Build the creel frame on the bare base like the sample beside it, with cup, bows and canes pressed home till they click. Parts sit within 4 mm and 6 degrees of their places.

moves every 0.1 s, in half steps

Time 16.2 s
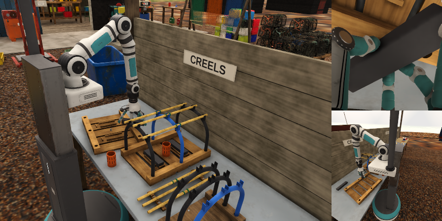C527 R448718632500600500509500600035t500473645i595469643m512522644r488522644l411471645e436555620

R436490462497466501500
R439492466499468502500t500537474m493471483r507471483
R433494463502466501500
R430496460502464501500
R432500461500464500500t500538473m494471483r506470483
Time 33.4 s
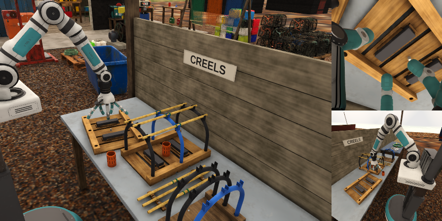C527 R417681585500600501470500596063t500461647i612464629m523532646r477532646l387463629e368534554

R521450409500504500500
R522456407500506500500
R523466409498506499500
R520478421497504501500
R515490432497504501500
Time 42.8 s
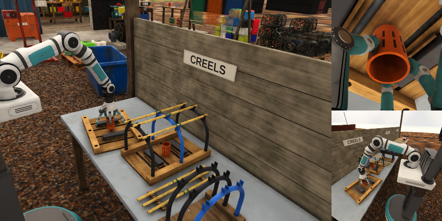C527 R409720636499600503479497598045t500471646i590471645m519526646r482526646l411471645e371574588

R499510497
R499514497
R501516498
R501516498
R499516497
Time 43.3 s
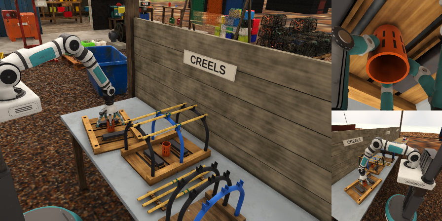C527 R409724636499600503478497598045t500471646i590471645m518526646r482525646l411471645e372578589

R499518497
R499518497
R499524497
R500526496t500530482m483476486r516477486
R500526496
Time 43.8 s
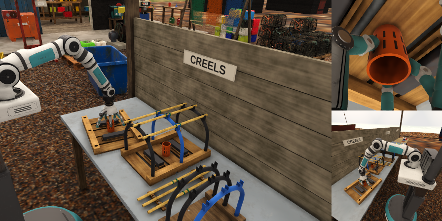C527 R409726636499600503478497598045t500471645i590471645m519526645r483525645l411471645e372580589

R500524496
R500512496
R498500495
R498494495
R500490496
R500488496
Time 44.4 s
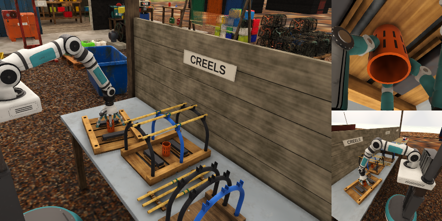C527 R409725636499600503478497598045t500472645i590471645m519526646r483526645l411471645e372579589

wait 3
Rm482475485r516476485
hold
hold
R499494497t500516493m491487494r509487494
R499496497t500501500m500499500r501500500
Rt500500499m500501500r500501500
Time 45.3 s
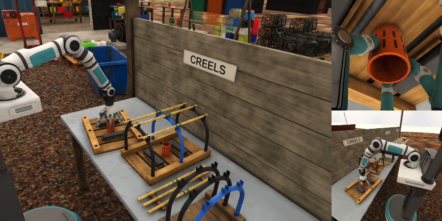C527 R409725636499600503478497598047t500470646i590471645m520527646r482526646l411471645e372578589

R500494496t500500499m500501500
R500474496t500500499m500500499r500500499
R502452496t500499499m500500499r500500499
R500448496t500495500i502500499m503503499r498503499l498499499
R500458496t500493501i512496493m504504500r496504500l488496494
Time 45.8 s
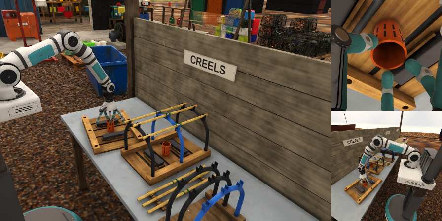C527 R409717635499600503478497598052t500468645i590471645m521529646r481528646l411471645e371572587

R501476498t500493501i513496492m503503500l484495491
R501492498i513496492l485495490
Ri511496492r499501501l489497492
Ri509497493l491497493
Ri507498494l494498495
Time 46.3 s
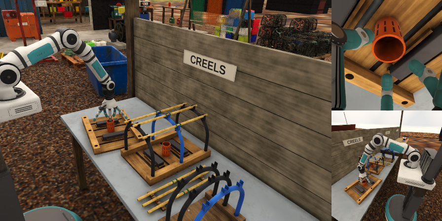C527 R409714636499600503478497598063t500461646i608465633m524532646r477532647l390464632e371569587

Rm500500501l497499497
R501488487t500502501i503499497m499498501r502497500
R507468470500498500500t500506501m496495501r504494500
R516446450502496501500t500509500m495493500r505492500
R519432432502496501500t500511500m493491500r506491500
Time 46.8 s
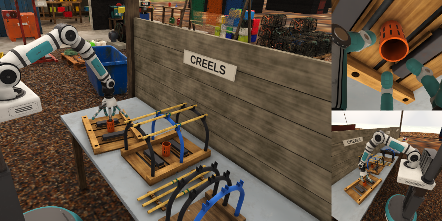C527 R411708630499600503477497597052t500467647i613463629m521528647r480528647l389464631e371563582

R522428422500494500500t500506500m496495500r503495500
R524428421500494500500t500505500m496495500r503496500
R524428421500494500500t500504498i499500501m497496498r502497498
R523426420500494500500t500510496i497501503m495492496r506492496l501500500
R523426420498494499500t500500501i501500500m499499500r501499500l497499497
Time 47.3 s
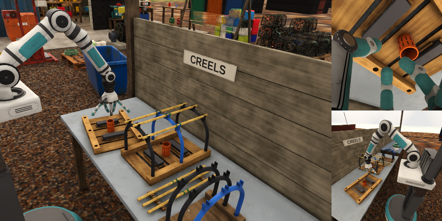C527 R417688608499600504471496596031t500477645i612464630m514520645r486520645l390464632e370544566

R523428420497494501500t500497501i501500499
R523428420499494502500t500495502r498503502l497499498
R523428420500494500500l496499496
R522430422500494500500l498499498
R522434427
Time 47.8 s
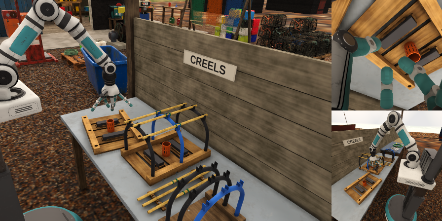C527 R424668587499600504466495594034t500474647i613463629m515520647r485520646l387463629e365530550

R519444438499496502500
R512458453
R506474472498498499500
R501490487
hold
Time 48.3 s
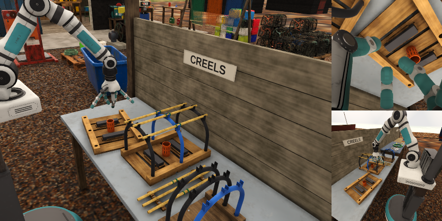C527 R427658576498600504464496593034t500474647i613463629m515520647r485520646l387463629e361525543

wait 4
R498498499
hold
R498498499
hold
hold
hold
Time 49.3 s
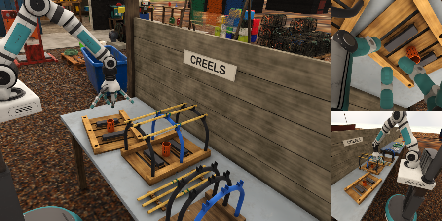C527 R427658576498600504464496593034t500474647i613463629m515520647r485520646l387463629e361525543

B503495500
B508487500
B514477500
B519469500
B524461500
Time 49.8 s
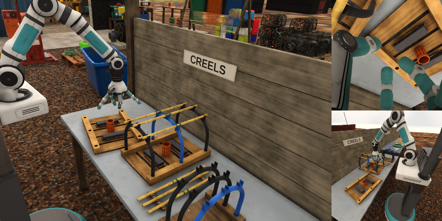C527 R439658572498600504464496593035t500474647i613463629m515520647r485520646l387463629e371525540

B527455499
B530450499
B532447500
B534445500
B534445500
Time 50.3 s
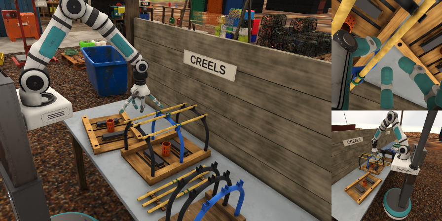C527 R472658563498600504464496593035t500474647i613463629m515520647r485520646l387463629e403525531

B533446500
B532448499
B529452499
B526458500
B522465500
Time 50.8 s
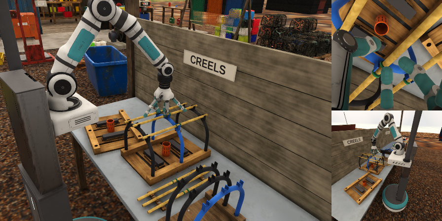C527 R503658554498600504464496593035t500474647i613463629m515520647r485520646l387463629e434525522

B517473500
B511481500
B506490500
hold
hold
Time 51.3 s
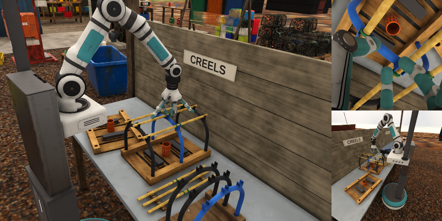C527 R511658552498600504464496593035t500474647i613463629m515520647r485520646l387463629e444525519

hold
hold
hold
hold
hold
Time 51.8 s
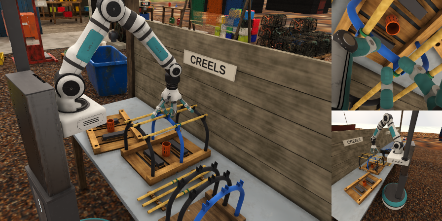C527 R511658552498600504464496593035t500474647i613463629m515520647r485520646l387463629e444525519

hold
R506498472500498500500
R516500444500496500500
R524500417500494500500
R529500401500492500500
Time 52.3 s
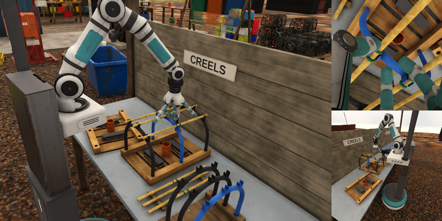C527 R515658539498600504460496592035t500474647i613463629m515520647r485520647l387463629e446525515

R529502395502492501500
R528502397500492500500
R530500397500492500500
R530500397500492500500
R528502397498492499500
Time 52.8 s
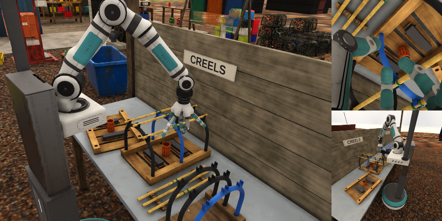C527 R523659510497600505453494588035t500474647i613463629m515520647r485520647l387463629e451527504

R528502397498492499500
R528500397500492500500
R528500397500492500500
R529500399501492498500
R529502399501494498500
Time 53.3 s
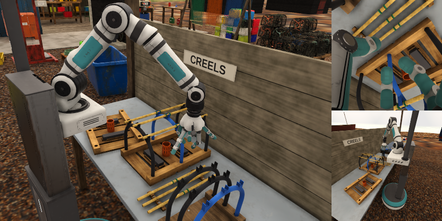C527 R532660481497600506446494584035t500474647i613463629m515520647r485520647l387463629e456531492

R528502398498494499500
R527502400498492499500
R524502412500492500500
R520502426500494500500
R512508448498496499500
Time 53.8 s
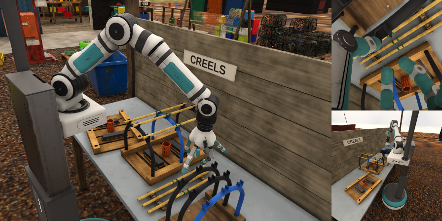C527 R540661457496600506441493581035t500474647i613463629m515520647r485520647l387463629e462539480

R507514470
R501508487
R499502497
hold
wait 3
R497498503
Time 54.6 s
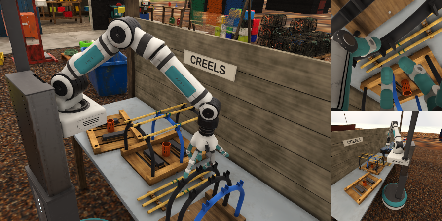C527 R540663454496600505441494580035t500474647i613463629m515520647r485520647l387463629e464541478

hold
R495496502
hold
R497498501
hold
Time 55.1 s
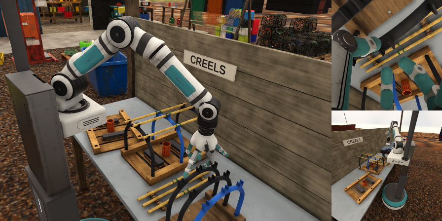C527 R540663455496600505441494580035t500474647i613463629m515520647r485520647l387463629e464541478

R497506501
R497520501
R497530501
R497532501
R495532502
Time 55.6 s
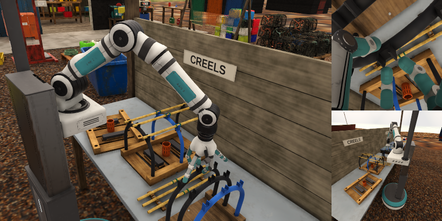C527 R540670455496600505441494580035t500474647i613463629m515520647r485520647l387463629e466544477

R495530502
R497522503
hold
hold
hold
hold
